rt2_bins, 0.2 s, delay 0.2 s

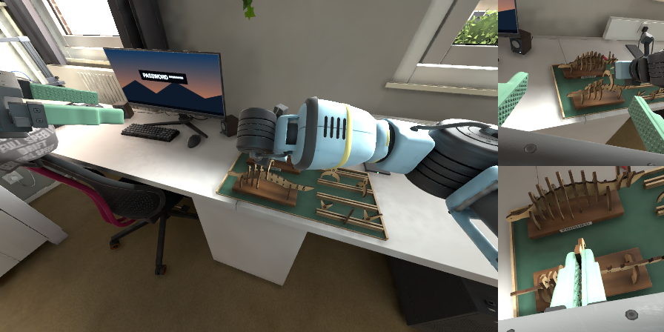R 634 -104 880, 62 -30 -72, -44 -90 0, 4. L 519 210 1083, 66 -66 -37, -71 -71 0, 110. Base. Camera 238 -6 1182, 76 -6 -65, -8 -100 0

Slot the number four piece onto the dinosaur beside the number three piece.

0 128 129 126 127 128 130 255 128 128 128 128 128 128 0 128 128 128
